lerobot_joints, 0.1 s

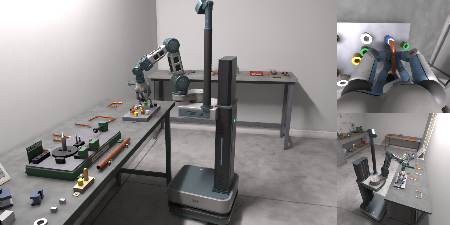R joints -58 14 6 126 37 57 139, 405 203 95, 6 -40 -92, -59 -75 29, 11, tips 0 -16 157, 15 0 157, 0 14 157, -14 0 157. Torso joints 577. Base. Camera -564 1973 606, 38 -88 -29, -92 -40 -2
{"j1.pos": -57.7, "j2.pos": 14.2, "j3.pos": 5.6, "j4.pos": 125.7, "j5.pos": 37.3, "j6.pos": 57.0, "j7.pos": 139.0, "grip.pos": 7, "thumb_x.pos": 0.0, "thumb_y.pos": -16.1, "thumb_z.pos": 157.0, "index_x.pos": 15.3, "index_y.pos": 0.0, "index_z.pos": 157.3, "middle_x.pos": 0.0, "middle_y.pos": 13.7, "middle_z.pos": 157.4, "ring_x.pos": -13.6, "ring_y.pos": 0.0, "ring_z.pos": 157.2, "t1.pos": 577.3, "forward.pos": 0.0, "left.pos": 0.0, "turn_left.pos": 0.0}

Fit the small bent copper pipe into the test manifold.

{"j1.pos": -57.7, "j2.pos": 14.2, "j3.pos": 5.6, "j4.pos": 125.7, "j5.pos": 37.2, "j6.pos": 57.0, "j7.pos": 139.1, "grip.pos": 5, "thumb_x.pos": 0.0, "thumb_y.pos": -17.6, "thumb_z.pos": 156.9, "index_x.pos": 10.3, "index_y.pos": 0.0, "index_z.pos": 157.3, "middle_x.pos": 0.0, "middle_y.pos": 8.7, "middle_z.pos": 157.4, "ring_x.pos": -14.6, "ring_y.pos": 0.0, "ring_z.pos": 157.2, "t1.pos": 577.3, "forward.pos": 0.0, "left.pos": 0.0, "turn_left.pos": 0.0}
